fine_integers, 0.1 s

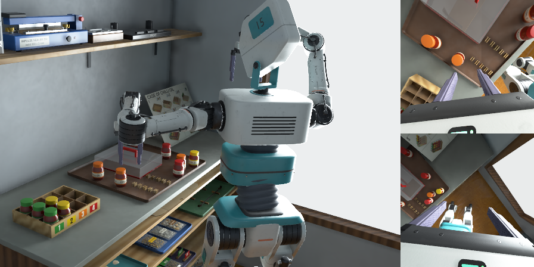R 436 -63 1278, 0 0 -100, 0 -100 0, 128. L 191 487 980, -1 1 -100, 6 -100 -1, 62. Base. Camera -1414 636 1679, 91 -25 -33, -23 -97 8
43552,-6273,127836,31413,14,17,12800,19077,48690,98035,-31313,-954,94,6174,0,0,0

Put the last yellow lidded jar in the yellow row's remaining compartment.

43564,-6305,127786,31417,6,-1,12800,22325,44558,98017,-31382,-952,13,6174,4,6,4
